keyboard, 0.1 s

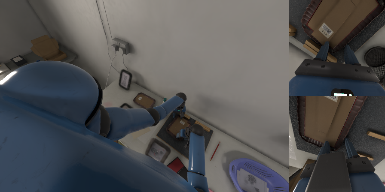R 283 862 235, -11 99 11, 97 13 -18, 51. L 281 861 403, 10 98 -20, -98 13 16, 50. Base. Camera 1746, 0 81 58, 100 0 0

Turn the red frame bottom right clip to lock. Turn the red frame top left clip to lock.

R> d1 w1 e1 x10 L> r1 e1 x9
